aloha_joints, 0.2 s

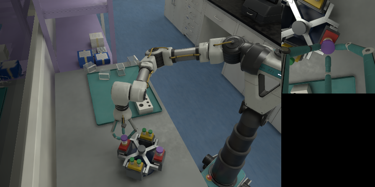R joints 59 57 -57 101 74 -98 101, 572 -374 178, 1 0 -100, 45 -89 0, 31, tips 0 -25 199, 20 12 199, -15 9 197. Torso joints 445. Base. Camera 955 177 1054, -50 -56 -66, -75 66 1
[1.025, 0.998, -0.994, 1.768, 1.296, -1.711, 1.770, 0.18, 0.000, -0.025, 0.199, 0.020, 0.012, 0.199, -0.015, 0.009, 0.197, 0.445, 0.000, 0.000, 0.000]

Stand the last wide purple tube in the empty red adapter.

[0.999, 0.995, -1.001, 1.760, 1.274, -1.679, 1.764, 0.09, 0.000, -0.021, 0.198, 0.015, 0.005, 0.197, -0.015, 0.008, 0.197, 0.445, 0.000, 0.000, 0.000]
